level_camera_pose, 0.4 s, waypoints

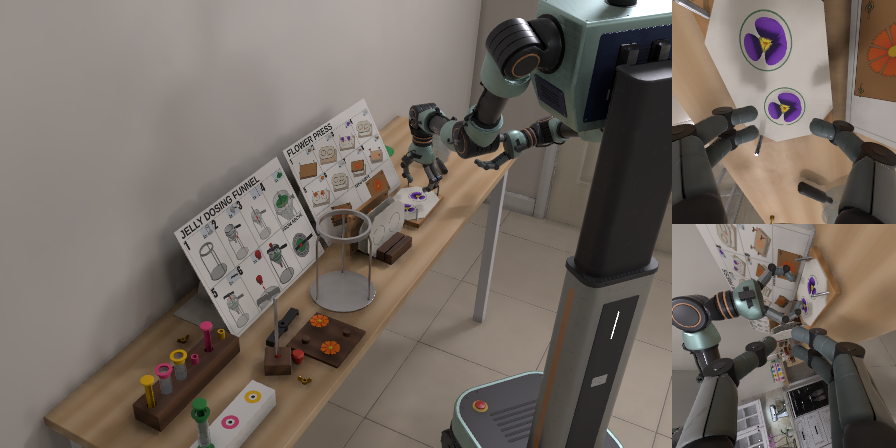R 444 1080 1975, -92 25 -31, 27 96 -3, 16, tips 0 -17 146, 12 16 146, -12 16 147. L 263 1166 1951, 0 100 0, -67 0 74, 52, tips 0 35 133, 12 -34 134, -12 -34 134. Base. Camera 1229, 0 56 83, 100 -1 0
R611770744408525469527596497016t500500500i500500500m500500500 L566792738500600500433500574052t500500500i500500500m500500500 B500500500

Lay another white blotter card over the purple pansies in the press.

L566792738500600500433500574126t500538513i500460513m500461513
